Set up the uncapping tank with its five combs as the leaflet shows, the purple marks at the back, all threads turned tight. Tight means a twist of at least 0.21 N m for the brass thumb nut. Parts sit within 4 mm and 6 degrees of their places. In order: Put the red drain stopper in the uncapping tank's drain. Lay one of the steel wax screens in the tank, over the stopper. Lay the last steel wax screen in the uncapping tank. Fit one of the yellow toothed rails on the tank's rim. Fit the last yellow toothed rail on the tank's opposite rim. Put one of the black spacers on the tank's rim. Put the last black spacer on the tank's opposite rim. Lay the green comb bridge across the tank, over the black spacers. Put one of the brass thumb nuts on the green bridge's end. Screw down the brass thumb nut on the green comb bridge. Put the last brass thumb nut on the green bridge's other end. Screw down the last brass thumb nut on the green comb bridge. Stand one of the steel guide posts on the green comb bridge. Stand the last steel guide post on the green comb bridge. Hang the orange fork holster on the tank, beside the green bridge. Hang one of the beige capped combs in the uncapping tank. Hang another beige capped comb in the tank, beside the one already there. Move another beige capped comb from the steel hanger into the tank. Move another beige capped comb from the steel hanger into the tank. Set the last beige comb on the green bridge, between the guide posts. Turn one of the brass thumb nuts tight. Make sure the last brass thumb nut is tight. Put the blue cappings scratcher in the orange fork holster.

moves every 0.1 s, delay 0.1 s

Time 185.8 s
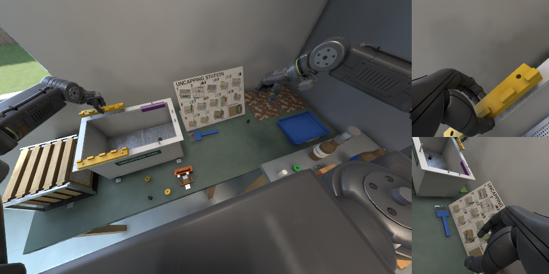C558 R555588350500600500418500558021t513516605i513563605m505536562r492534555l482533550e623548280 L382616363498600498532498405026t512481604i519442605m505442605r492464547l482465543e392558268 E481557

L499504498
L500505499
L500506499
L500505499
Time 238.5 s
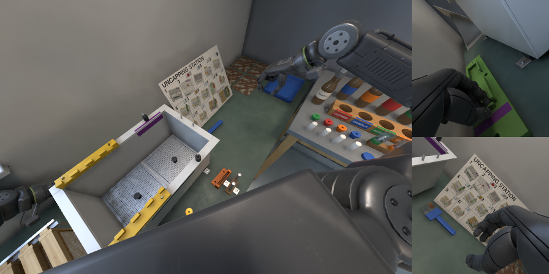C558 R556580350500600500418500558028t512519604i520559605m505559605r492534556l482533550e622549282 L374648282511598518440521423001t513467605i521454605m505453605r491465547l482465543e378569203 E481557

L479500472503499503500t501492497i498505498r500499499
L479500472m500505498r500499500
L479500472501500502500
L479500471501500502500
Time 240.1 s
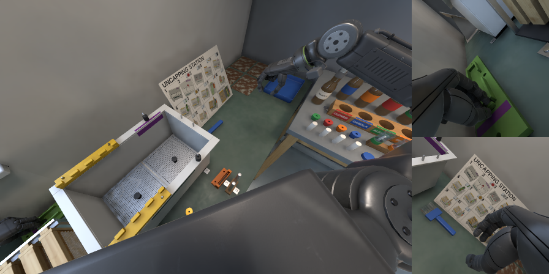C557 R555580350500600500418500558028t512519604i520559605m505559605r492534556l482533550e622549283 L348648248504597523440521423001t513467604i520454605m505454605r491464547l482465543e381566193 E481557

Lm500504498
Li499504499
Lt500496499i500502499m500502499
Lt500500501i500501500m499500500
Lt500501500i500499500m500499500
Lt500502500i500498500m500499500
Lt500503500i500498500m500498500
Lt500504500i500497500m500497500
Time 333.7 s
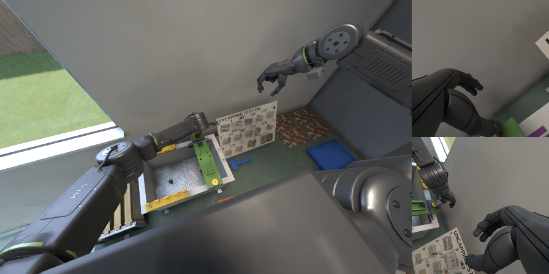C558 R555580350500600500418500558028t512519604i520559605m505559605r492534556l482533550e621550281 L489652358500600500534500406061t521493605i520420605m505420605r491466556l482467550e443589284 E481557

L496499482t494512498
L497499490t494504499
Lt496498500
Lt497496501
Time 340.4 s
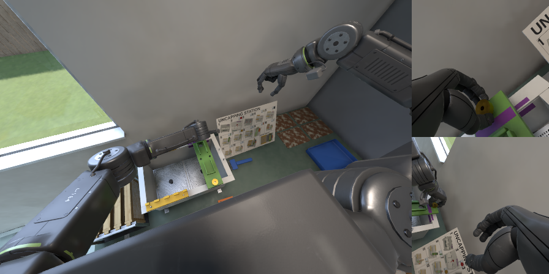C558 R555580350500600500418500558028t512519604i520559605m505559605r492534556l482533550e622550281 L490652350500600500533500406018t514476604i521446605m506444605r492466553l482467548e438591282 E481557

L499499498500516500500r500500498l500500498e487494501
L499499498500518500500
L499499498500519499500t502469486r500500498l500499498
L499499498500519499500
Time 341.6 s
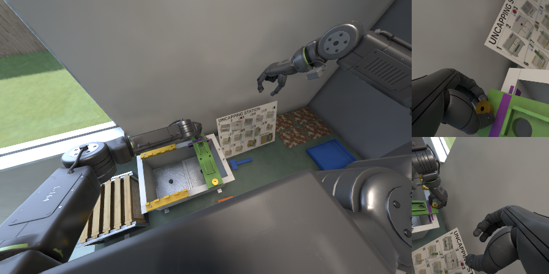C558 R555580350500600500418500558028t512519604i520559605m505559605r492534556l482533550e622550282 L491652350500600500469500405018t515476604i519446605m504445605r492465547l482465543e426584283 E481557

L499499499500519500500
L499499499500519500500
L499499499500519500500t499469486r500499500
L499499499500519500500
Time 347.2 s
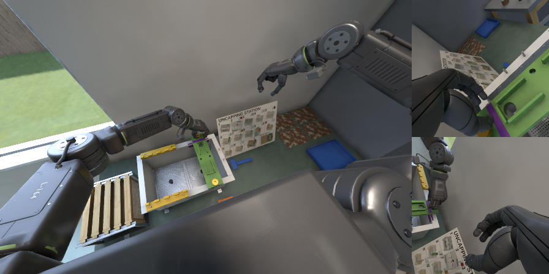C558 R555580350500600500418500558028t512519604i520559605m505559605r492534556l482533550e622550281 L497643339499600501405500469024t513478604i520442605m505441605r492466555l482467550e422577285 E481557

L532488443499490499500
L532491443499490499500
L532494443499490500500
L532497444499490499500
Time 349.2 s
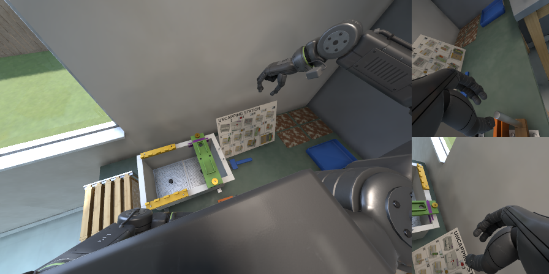C557 R555580350500600500418500558028t512519604i520559605m505559605r492534556l482533550e621550283 L540677267500600500435500424027t512481604i520441605m505440605r492467555l483467550e449621247 E481557

hold
hold
L499507499
L499515499
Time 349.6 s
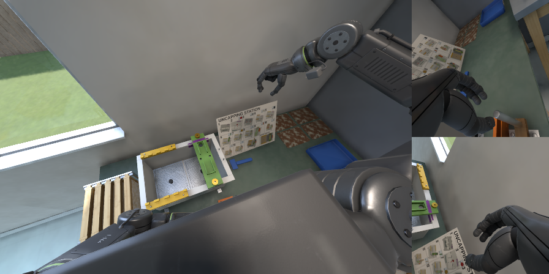C558 R555580350500600500418500558028t512519604i520559605m505559605r492534556l482533550e621550282 L540677266500600500435500424027t512481604i520441605m505440605r492467555l483467550e449622246 E481557

L500522498500499500500
L500524498e507504488
L500523498e507505484
L499520498e506504486
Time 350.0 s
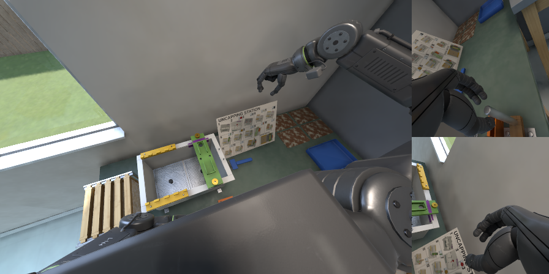C558 R555580350500600500418500558028t512519604i520559605m505559605r492534556l482533550e621550282 L540686266500600500436500424027t512481604i520441605m505440605r492467555l483467550e451623243 E481557

L499513498
hold
hold
hold
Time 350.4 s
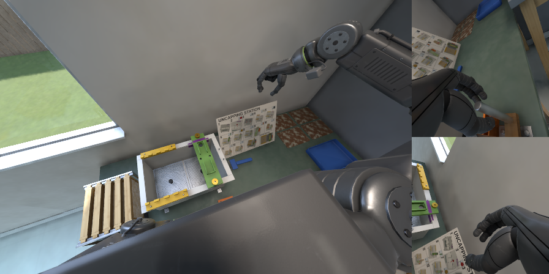C558 R555580350500600500418500558028t512519604i520559605m505559605r492534556l482533550e621550282 L540689266500600500435500424027t512481604i520441605m505440605r492467555l483467550e452623241 E481557

Lt500497500i500502500m500503500
Lt500495500i500504500m500505500
Lt500495500m500505500
Lt500496500i500504500m500505500
Lt500496500i500504500m500505500
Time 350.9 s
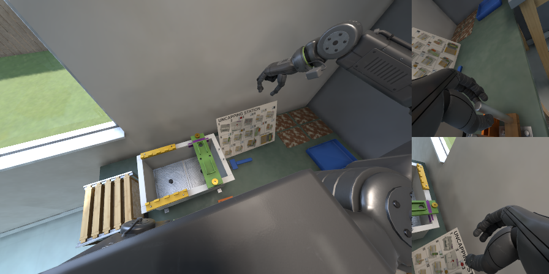C558 R555580350500600500418500558028t512519604i520559605m505559605r492534556l482533550e621550282 L540689266500600500435500424017t513476604i520445605m505446605r492467555l483467550e452624241 E481557

Lt500496500i500504500m500505500
Lt500496500i500504500m500505500
Lt500496500i500504500m500505500
Lt500501500i500504500m500501500
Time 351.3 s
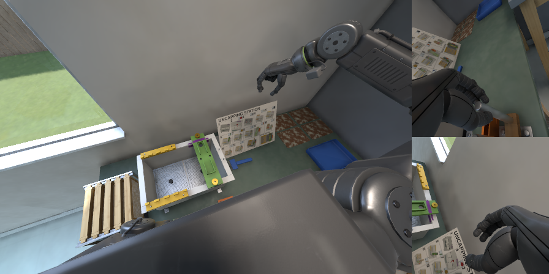C558 R555580350500600500418500558028t512519604i520559605m505559605r492534556l482533550e621550282 L540689266500600500435500424009t513472605i520450605m505451606r492467555l483467550e452624241 E481557

Lt500501500i500505500m500500499
Li500505500
Lt500493499i500501500m500504499
Lt501487496i499502498m500506498r500499499l500500499
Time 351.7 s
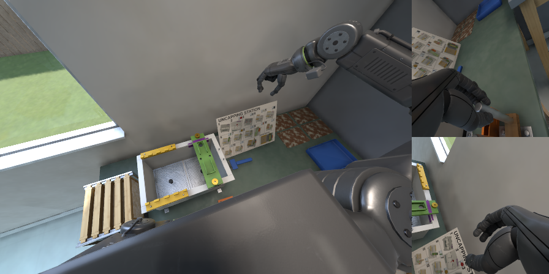C558 R555580350500600500418500558028t512519604i520559605m505559605r492534556l482533550e621550282 L540689266500600500435500424009t512474605i520453606m505451605r492467555l483467550e452624241 E481557

Lr500500497l500500498
L500499499i499504498
L500492499i499505498m499507497l500500498
L500484499r500500498l500500498
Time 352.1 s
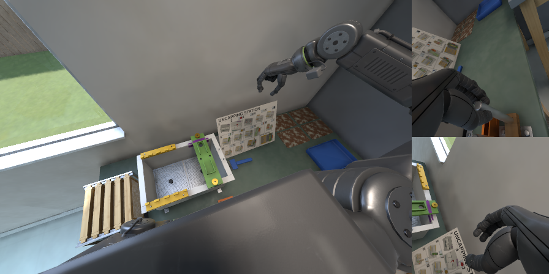C558 R555580350500600500418500558028t512519604i520559605m505559605r492534556l482533550e621550282 L540689266500600500435500424007t513471604i520452605m506452605r492467552l482467547e452623241 E481557

L499480499r500500498
L499481499r500500498l500500498
L499487499
L499493499t501487496i499505498m500507497r500500498l500499498
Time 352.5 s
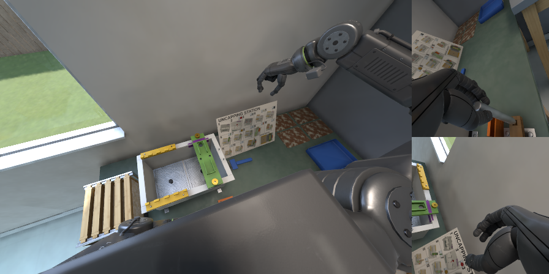C558 R555580350500600500418500558028t512519604i520559605m505559605r492534556l482533550e621550282 L540682266500600500435500424006t513471604i520452605m505452605r492467550l482467545e450623241 E481557

Lt501486495i499506498m500508496
Lt501485495r500499498
Ll500499499
L500498500
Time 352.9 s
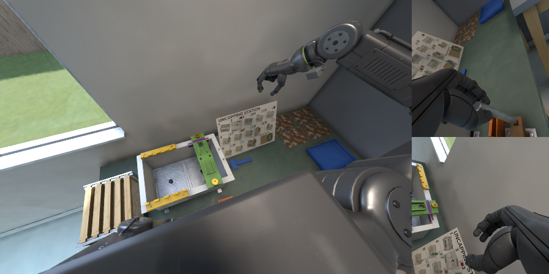C558 R555580350500600500418500558028t512519604i520559605m505559605r492534556l482533550e621550282 L540682266500600500435500424006t513471604i520452605m506452605r492466548l482466544e450623241 E481557

L502491503500503500500r499499499
L505482507500507500500
L508468514500513500500
L511457520500517500500e502493520
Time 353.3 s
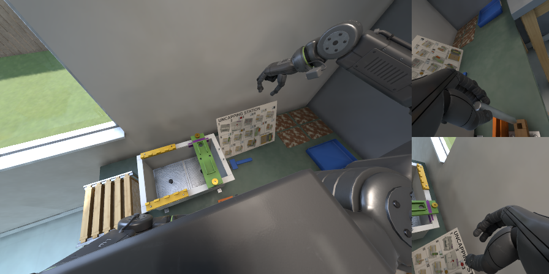C558 R555580350500600500418500558028t512519604i520559605m505559605r492534556l482533550e621550282 L541676269500600500430500429006t513471604i520452605m506452605r491465547l482465543e450622246 E481557

L514449524500520500500e506494515
L515445525500522500500e512495511
L515443526501522500500e515491519
L515443527501522500500e515482534
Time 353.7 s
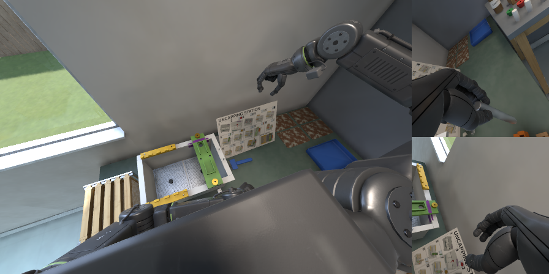C558 R555580350500600500418500558028t512519604i520559605m505559605r492534556l482533550e621550282 L547657278500600500414500449006t513471604i520452605m506452605r491465547l482465543e453619251 E481557

L515443527501522500500e514472547
L514443528501523500500e512461556
L512445530501523500500e509452558
L508448533500522500500e505443558
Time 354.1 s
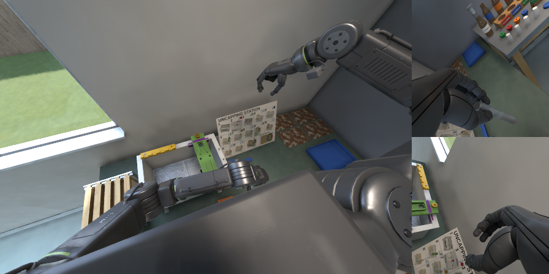C558 R555580350500600500418500558028t512519604i520559605m505559605r492534556l482533550e621550282 L552637289500600502403500475006t513471604i520452605m506452605r491465547l482465543e457607270 E481557

L500455540500520500500e499439553
L491463546500518500500e494441544
L481476551500514499500e488449533
L472486553500510499500e486462522
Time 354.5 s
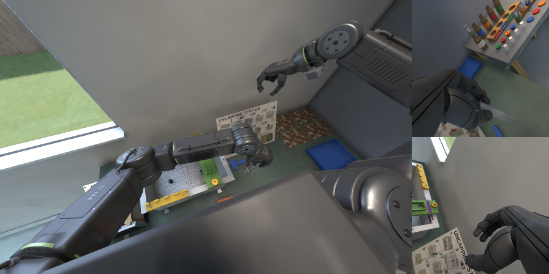C558 R555580350500600500418500558028t512519604i520559605m505559605r492534556l482533550e621550282 L550624305500600502400500499006t513471604i520452605m506452605r491465547l482465543e455586286 E481557

L463493551t500486495m499509495r500499500e478471514
L456496545501500500500e474481508
L448498532501494500500e462490502
L442499519501487500500t500488496i499505498m499508496e451498496
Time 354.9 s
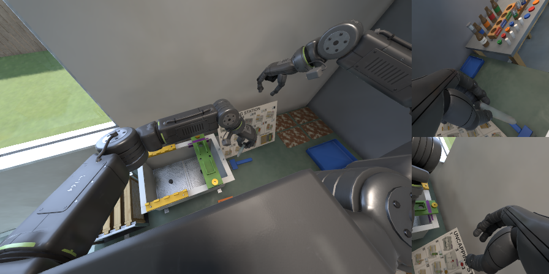C558 R555580350500600500418500558028t512519604i520559605m505559605r492534556l482533550e621550281 L535622322500600502400500500006t513471604i520452605m506452605r491464547l482465543e445579290 E481557

L440499506501482500500t499490497i499504499m499507497e443501490
L442499498501479500500t499489496m499508496e444502486
L446500493500480500500t500487496i498505498e448502482
L453504492500482500500t500486495i498506497m500509495e456504481
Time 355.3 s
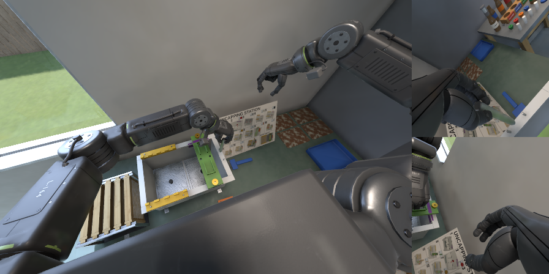C558 R555580350500600500418500558028t512519604i520559605m505559605r492534556l482533550e622550281 L515622323500600504403501477006t513471604i520452605m505452605r491464547l482465543e425579285 E481557

L469510494500488500500e473506485
L485516496500494500500i499506498e489508491
L496512498
hold
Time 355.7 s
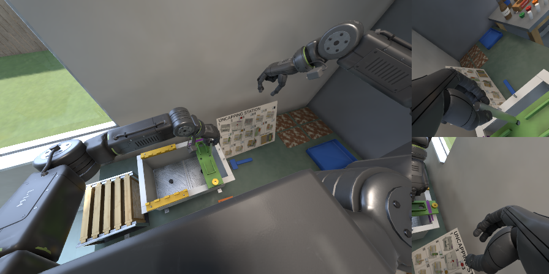C558 R556580350500600500418500558028t512519604i520559605m505559605r492534556l482533550e622550282 L507626322500600504406501466006t513471604i520452605m506452605r491464547l482465543e418581281 E481557

L500501498
Lt499490497i499503499m499507497r500499499
hold
hold
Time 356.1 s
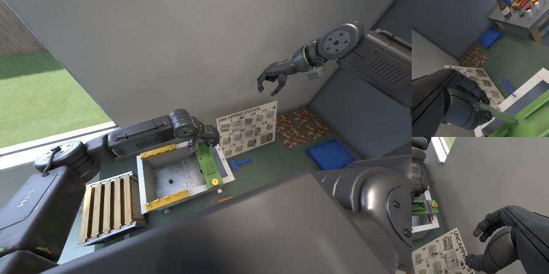C558 R555580350500600500418500558028t512519604i520559605m505559605r492534556l482533550e622550281 L507627322500600504406501466006t513471604i520452605m505452605r491464547l482465543e418581281 E481557

L499499499t500490497
L499499499
L499501498
L498504498
L499506498
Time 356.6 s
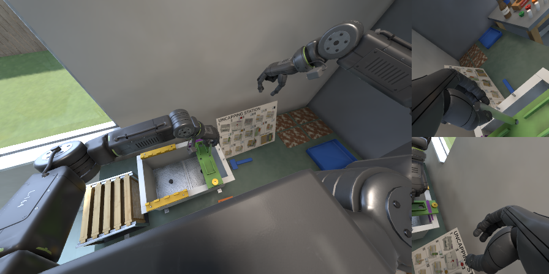C558 R555580350500600500418500558028t512519604i520559605m505559605r492534556l482533550e622550281 L507627322500600504406501467006t513471604i520452605m505452605r492464547l482465543e418582280 E481557

L499506498
L499506498
L499506499
L499499499t500488496i499505498m500508496
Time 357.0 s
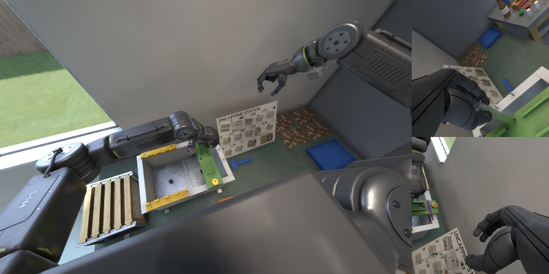C558 R555580350500600500418500558028t512519604i520559605m505559605r492534556l482533550e622550282 L507629322500600504406501467006t513471604i520452605m505452605r492464547l482465543e418583280 E481557

hold
hold
hold
hold
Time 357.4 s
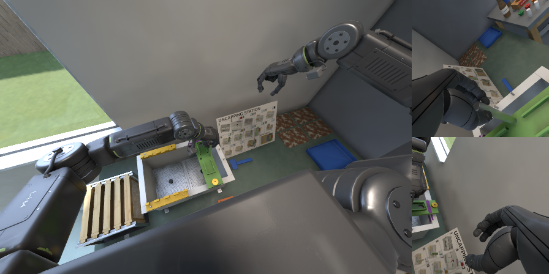C558 R555580350500600500418500558028t512519604i520559605m505559605r492534556l482533550e622550281 L507629322500600504406501467006t513471604i520452605m505452605r492464547l482465543e418583280 E481557

hold
L499496498t499490497i500503499m500507497
L499494498
L500494498
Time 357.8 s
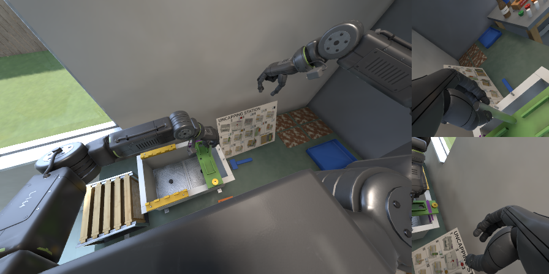C558 R555580350500600500418500558028t512519604i520559605m505559605r492534556l482533550e622550282 L507628322500600504406501467006t512472605i520452605m506452605r492464547l482465543e418582280 E481557

Lt500490497
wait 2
L499499499
hold
L499499500
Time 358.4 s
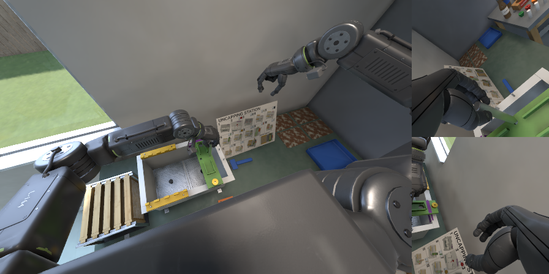C558 R555580350500600500418500558028t512519604i520559605m505559605r492534556l482533550e622550281 L507627322500600504406501467007t513472605i520452605m506452605r492464547l482465543e418582280 E481557

L499501500
L499503499
L499505498
L499505498
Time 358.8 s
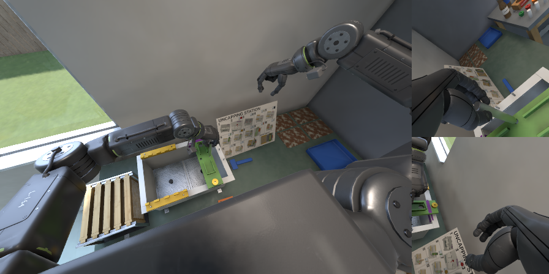C558 R555580350500600500418500558028t512519604i520559605m505559605r492534556l482533550e622550281 L507628322500600504406501467007t513472605i520452605m506452605r492464547l482465543e418582280 E481557

L499506499
L499506499
L499506498
L500505498
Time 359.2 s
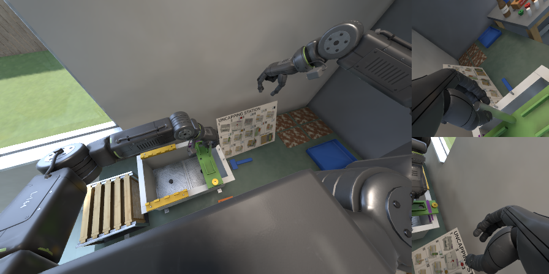C558 R555580350500600500418500558028t512519604i520559605m505559605r492534556l482533550e622550281 L506630322500600504406501467007t513472605i520452605m506452605r492464547l482465543e418583280 E481557

hold
hold
hold
hold
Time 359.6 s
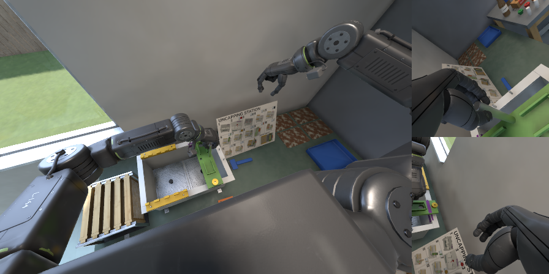C558 R555580350500600500418500558028t512519604i520559605m505559605r492534556l482533550e622550282 L507631322500600504406501467007t513472605i520452605m506452605r492464547l482465543e418584280 E481557

hold
hold
hold
hold
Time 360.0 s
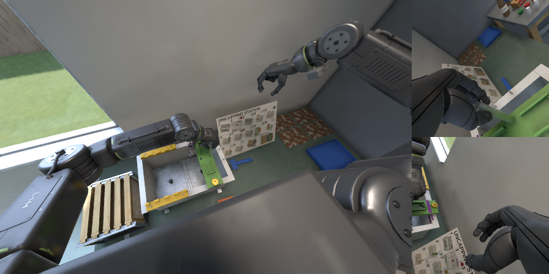C558 R555580350500600500418500558028t512519604i520559605m505559605r492534556l482533550e622550281 L507631322500600504406501467007t513472605i520452605m506452605r492464547l482465543e418584280 E481557

hold
R498507493500498500500i500501500 Lt501491497
R496516487500496500500 L499498498t500496499i500501500m500503499
R494529479500492500500 L499491498t500501500i500499500m500499500
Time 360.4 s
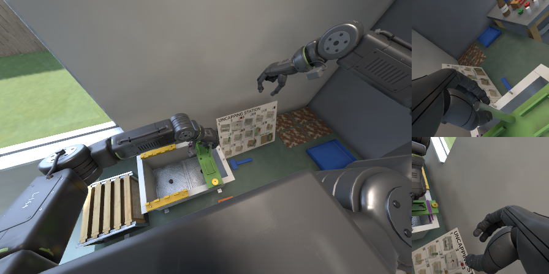C558 R555581349500600500418500557028t512519604i520559605m505559605r492534556l482533550e622550280 L507631322500600504406501467007t513472605i520452605m506452605r492464547l482465543e418584279 E481557

R492539472500489500500 L499482498i500499500
R491547467500487500500 L496473498500499500500t500501500i500498500m500498500
R490551464500486500500 L490471497500497500500t500502500i500498500m500498500
R490552463500486500500 L474480492500494500500t500504500i500496500m500495500
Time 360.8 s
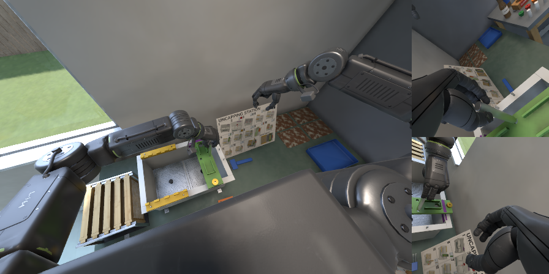C558 R553596340500600500411500545028t512519604i520560605m505559605r492534556l482533550e624552275 L506625322500600504406501466011t513474605i521450605m506450605r492464547l482465543e416580280 E481557

R489552463500486500500 L457495487499490500500t500506500i500493500m500492500r500500501l500500502
R488551462500486500500 L445505484499488500500t500504500r500502505l500502504
R488550461500486500500 L441509484499487499500r500501504l500501503
R488548459500486500500e499504504 L440511483499487500500i499498500m499499500r500502505l501501504e457499458
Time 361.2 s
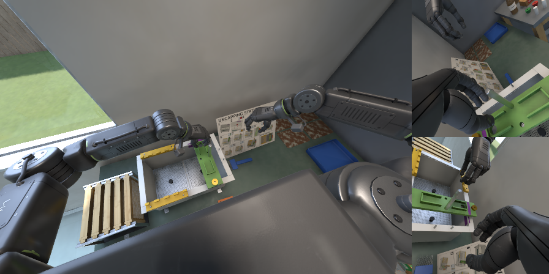C558 R549615327500600500404500529028t512519604i520560605m505559605r492534556l482533550e624552274 L491623318500600503411501455023t513479605i521444605m506443605r492465550l482466546e402580270 E481557

R489547458500486500500 L441511483499487500500r500501504l501501503e459495456
R489546457500486500500 L441511483499487500500r500501504e463493454
R488545456500486500500 L441511483499486500500r500500502e466492452
R487543454500487500500 L441511483499486500500l500500501
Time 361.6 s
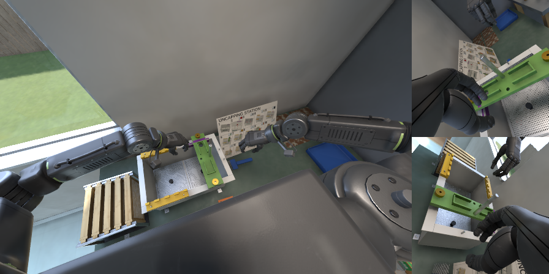C558 R545633312500600500401500512028t512519604i520560605m505559605r492534556l482533550e623553278 L470627312500600503419502441024t513479605i520442605m505442605r492466555l482467549e388579253 E481557

R486542453500487500500 L441511483500486500500r500500501
R485540451500487500500 L440510483500487500500
R485539450500487500500e483521530 L440510484499487500500
R485538449500487500500e483529525 L441510484499487500500
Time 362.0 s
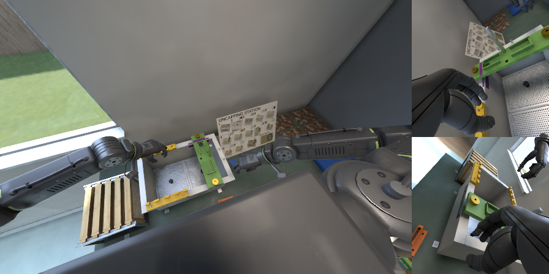C558 R541648296500600500400500495028t512519604i520560605m505559605r492534556l482533550e619558289 L449631307500600502431502428024t513479605i520442605m505442605r492466556l482467550e380574235 E481557

R485537449500487501500 L442510484499487501500
R484537448500487501500 L442511483499486501500
R485537449500487500500 L441511483499486500500
R486536450500487500500 L441511483499486500500
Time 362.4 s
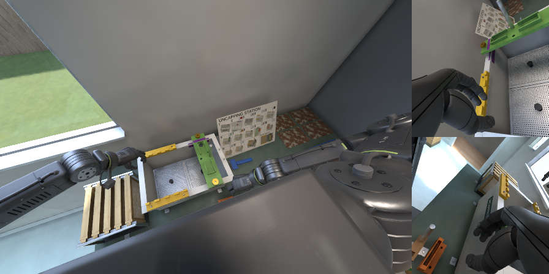C558 R535662278500600500402500479028t512519604i520560605m505559605r492534556l482533550e612572294 L428635301500600501444501417024t513479605i520442605m505442605r492466556l482467550e376568220 E481557

R488534455500488500500 L441510484500487500500
R491530468500492500500 L442510483500487500500
R496524483 L442510484500487500500
R499515494 L444510484499487501500
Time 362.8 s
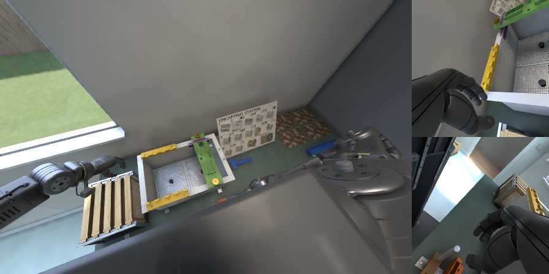C557 R531674264500600500406500467028t512519604i520560605m505559605r492534556l482533550e607585293 L407639295500600501459501409024t513479605i520442605m505442605r492466556l482467550e376562210 E481557

L449509486499488501500
L460506489499490500500
L471504492500493500500
L484502495
